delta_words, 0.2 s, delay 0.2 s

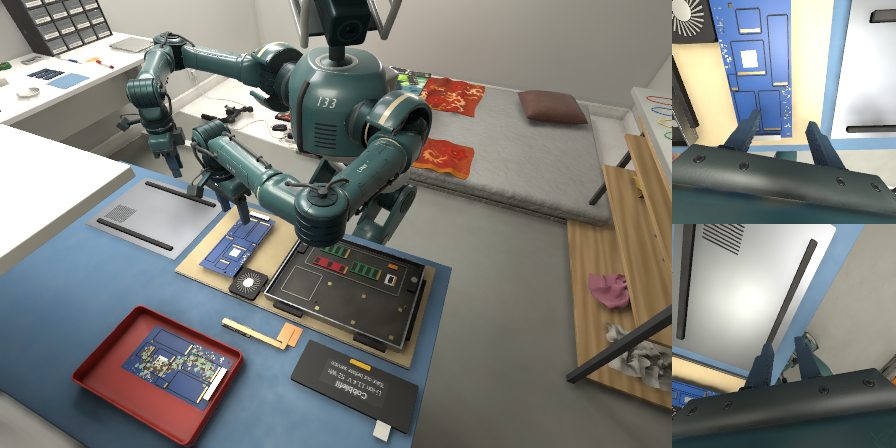R -428 545 717, -1 100 -1, -24 1 97, 30. L -246 570 573, 1 100 -2, -78 2 62, 64. Base. Camera 637, 0 73 69, 100 0 0

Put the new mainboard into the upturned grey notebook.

R right 0 L left 3 down 10 away 48 ccw 8 B500500500
